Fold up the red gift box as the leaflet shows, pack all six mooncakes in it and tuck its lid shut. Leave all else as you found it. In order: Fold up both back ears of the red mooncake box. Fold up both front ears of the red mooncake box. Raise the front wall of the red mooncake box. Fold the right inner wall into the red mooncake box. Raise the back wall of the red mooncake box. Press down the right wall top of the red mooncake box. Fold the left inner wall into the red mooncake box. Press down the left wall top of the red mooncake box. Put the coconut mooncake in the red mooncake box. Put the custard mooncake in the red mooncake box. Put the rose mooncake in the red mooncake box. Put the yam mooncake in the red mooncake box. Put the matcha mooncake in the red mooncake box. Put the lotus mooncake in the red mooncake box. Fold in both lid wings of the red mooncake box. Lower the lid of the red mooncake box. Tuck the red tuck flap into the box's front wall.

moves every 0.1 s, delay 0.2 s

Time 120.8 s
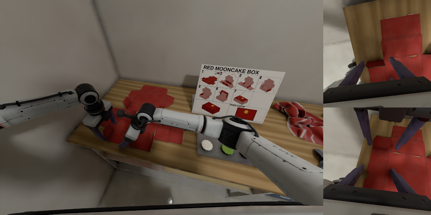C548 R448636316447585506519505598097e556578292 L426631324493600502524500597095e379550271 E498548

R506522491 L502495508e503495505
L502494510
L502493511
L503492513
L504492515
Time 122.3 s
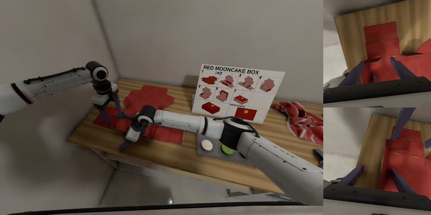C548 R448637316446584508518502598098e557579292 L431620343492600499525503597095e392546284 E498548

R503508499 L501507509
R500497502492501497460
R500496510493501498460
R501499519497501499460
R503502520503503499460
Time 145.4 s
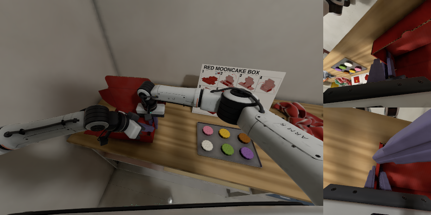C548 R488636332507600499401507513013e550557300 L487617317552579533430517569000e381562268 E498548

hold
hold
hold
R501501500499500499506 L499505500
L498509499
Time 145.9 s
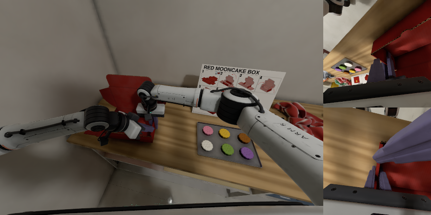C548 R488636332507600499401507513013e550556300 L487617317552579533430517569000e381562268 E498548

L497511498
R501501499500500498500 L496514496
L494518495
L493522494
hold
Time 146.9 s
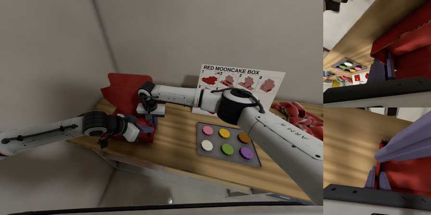C548 R488636332507600499401507512012e551557300 L486618317554576535431517570000e380563265 E498548

R524502497500500497494 L457478517485484514500
R537503496499500496495 L450486518483481515500
R548503494499500495495 L450492518483481514500
R555503493499500495495 L451496517483482514500
R557503493 L452498517484483514500
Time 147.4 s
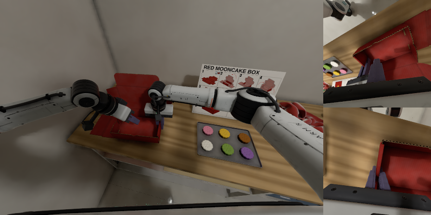C548 R499635330504600499401504512009e562557301 L466610324530592525413515547000e380552270 E498548

R550503493 L455503516486484513500
R539503494 L458510515488487511500
R524503496 L461519513492492507500e503500503
R512503498 L464526511497496504500e497502497
R506503499 L466530510499497503500
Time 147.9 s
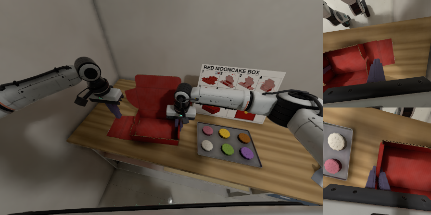C548 R522635327504600500401504512009e586555296 L442611333505600504402504518000e385548277 E498548

L468531510499497502500
L468531511498498502500
L470529510498498502500
L482518506
L493506502
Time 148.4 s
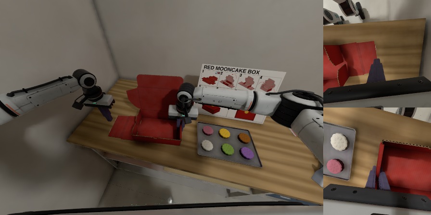C548 R524635327504600500401504512009e588555295 L424627338501600500401501513000e384551275 E498548

hold
hold
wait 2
L501500500
hold
hold
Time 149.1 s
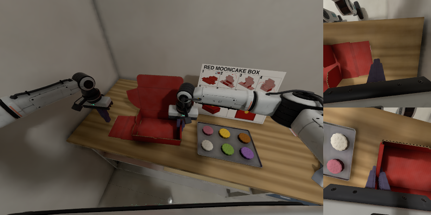C548 R524635327504600500401504512009e588555295 L420630339500600500401500513000e384552275 E498548

hold
L500513498
L500525495500499500500
L500523495
L502513499
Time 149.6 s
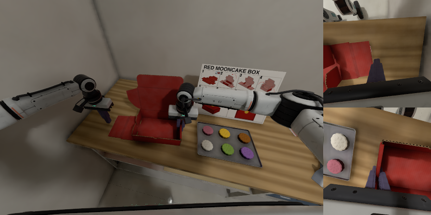C548 R524635327504600500401504512009e588555295 L421634338500600500401500512000e384553275 E498548

L505506500
L506502500
L509501499
L509500499
L507495499
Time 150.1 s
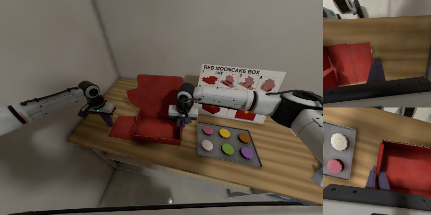C548 R524635327504600500401504512009e588555295 L422639338500600500401500511000e385556274 E498548

L505489500500501499500
L506483500499501493500
L508479500498500486500
L514479499498500480500e489495490
L522481498498500477500
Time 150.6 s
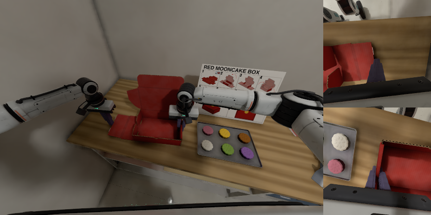C548 R524635327504600499401504512009e588555295 L424635337503600499401503512000e384555274 E498548

L530487498498500481500
L535497498498501487500
L531512498499501495500
L519521499501500504500
L509524499502500514500
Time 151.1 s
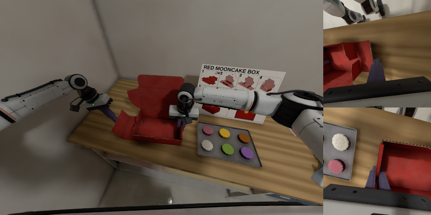C548 R525635327504600499401504512010e588555295 L436627336534594496407535511000e381555271 E498548

R500503499 L502522499502500520500
L500522499502500521500
L500525499501500519500e520502517
L501526498500500512500e515503512
L503526498
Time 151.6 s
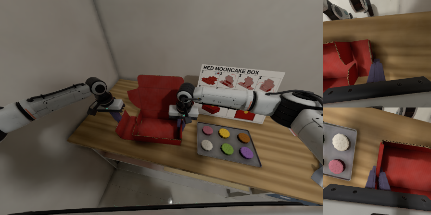C548 R524635328505600499401505512009e587555296 L439633338508600501401508512000e387556278 E498548

L501527498
L501526498497500502500
L501521498496500496500
L502515498496500489520
L505506498495500483500
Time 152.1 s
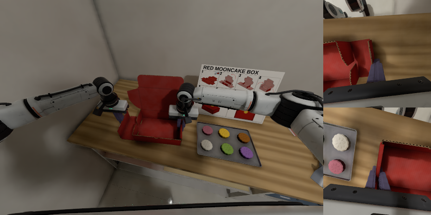C548 R524635328504600499401504512009e587555297 L441633338503600502401503512000e390555281 E498548

L509495498495500479540
L514484499496500477540
L522474499497501477540
L525474500498501486540
L521477501499500495530
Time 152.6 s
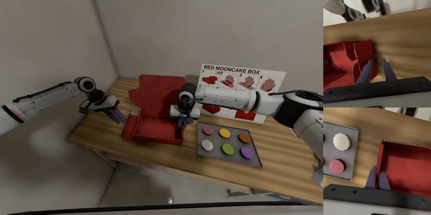C548 R525635327505600499401505512010e589555295 L444628336536593496407536511045e384557273 E498548

L527483500
L530491499500500499496
L528499499500500500500
L523505499500499501490e509500508
L517509499
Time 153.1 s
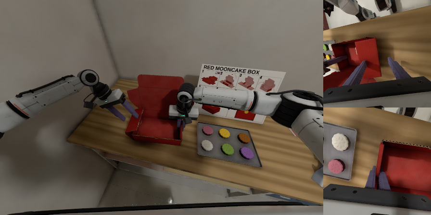C548 R524635327505600499401505512010e588555295 L458619336543590495411544511079e386557276 E498548

L512510499500500501500
L507507499
hold
hold
hold
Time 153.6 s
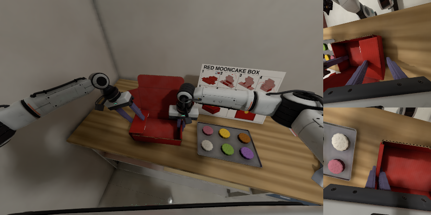C548 R524635327504600500401505512010e588555295 L465622335542591495410542511069e390558279 E498548

L509502499501500511487
R500503499499500495515 L516502498502500522500
R501503499499500495505 L514502499503501523500
R501503499499500495520 L505503500503500518500
L500504500502500515493
R500502500 L501505500501500514491
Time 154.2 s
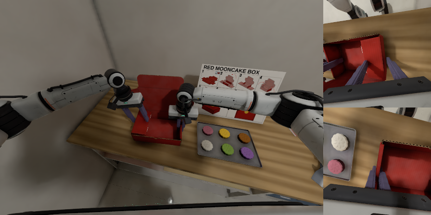C548 R524635327504600499401504513010e587555295 L470623334519598497403519512062e399554287 E498548

R500500501500500498500 L500509500501500509500
L499514500501500503492
R500500500 L496517501500500500500
L494517501500500501500
L492516500501500510500e514500506
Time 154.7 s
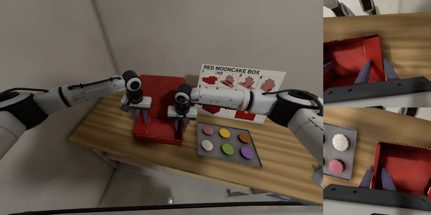C548 R525636327508600499401508513030e586555296 L470627334500600500401499512041e408553292 E498548

L491514501502500519460e528496511
L490508502502500514500
L489507501
L490507500500500502500
hold
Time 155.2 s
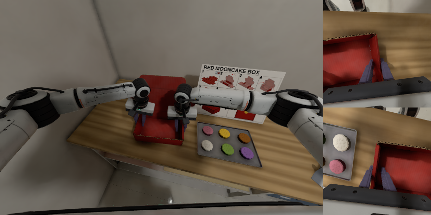C548 R524636327509600499401509513030e585555296 L466633335483599502402483512023e415553294 E498548

hold
hold
hold
hold
hold
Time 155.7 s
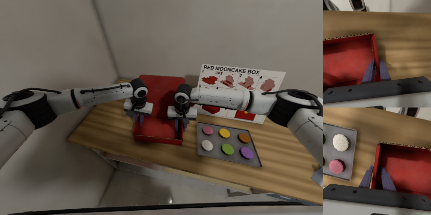C548 R525636327508600499401509513030e585555296 L465633335484599502402484512016e413553293 E498548

hold
R500479501 L498505500500500501500
R500458500 L500505500499500498500
R499451500500501500500 L501505500499500497500
R497457499499505501495 L502505500499500497500
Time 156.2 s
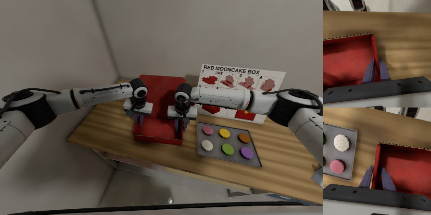C548 R525632327508600499401509513030e586553296 L465633335486599502402486512015e412553293 E498548

R487472497497519506500
R477487494495535512491
R471496493495542514500 L500505500500500503500
R470497494495543514495
R469497494495544515500
